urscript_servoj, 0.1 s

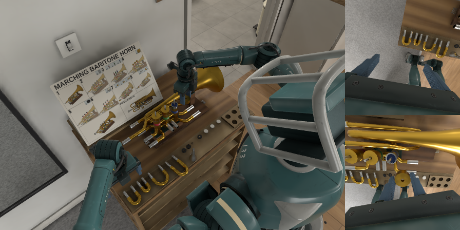R joints 90 23 -87 83 -90 93 -138, 510 -86 211, -1 0 -100, 30 -95 0, 37. L joints 130 77 -123 125 -80 90 -135, 349 328 247, 1 0 -100, 0 -100 0, 110. Torso joints 356. Base. Camera -20 396 1037, 48 -37 -80, -64 -77 -3
servoj([1.5711, 0.4051, -1.5211, 1.4439, -1.5710, 1.6276, -2.4044]) # right
rq_move(170) # right
servoj([2.2727, 1.3490, -2.1494, 2.1782, -1.3939, 1.5714, -2.3551]) # left
rq_move(0) # left
set_torso([0.356])
set_base([0.000, 0.000, 0.0000])

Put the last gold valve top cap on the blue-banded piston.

servoj([1.5952, 0.2853, -1.5142, 1.2554, -1.5640, 1.6474, -2.6416]) # right
rq_move(183) # right
